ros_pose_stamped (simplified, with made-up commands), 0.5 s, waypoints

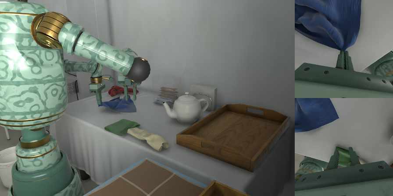R 433 -184 121, 0 1 -100, 56 -83 -1, 31. L 407 61 55, 2 -1 -100, -87 -50 -1, 2. Base. Camera -338 -1048 495, 68 66 -31, 68 -73 -5
right_pose: {position: {x: 0.4334, y: -0.1841, z: 0.1211}, orientation: {x: -0.955, y: -0.295, z: 0.001, w: 0.006}}
right_gripper: {position: 0.0312}
left_pose: {position: {x: 0.4069, y: 0.0609, z: 0.0548}, orientation: {x: -0.865, y: 0.501, z: -0.008, w: 0.001}}
left_gripper: {position: 0.0019}
base: {forward: 0.0000, left: 0.0000, turn_left: 0.000}

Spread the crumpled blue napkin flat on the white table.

right_pose: {position: {x: 0.4333, y: -0.1841, z: 0.1211}, orientation: {x: -0.955, y: -0.295, z: 0.001, w: 0.005}}
left_pose: {position: {x: 0.3452, y: 0.0729, z: 0.0499}, orientation: {x: -0.902, y: 0.432, z: -0.003, w: -0.002}}
left_gripper: {position: 0.0000}
base: {forward: 0.0000, left: 0.0001, turn_left: 0.000}
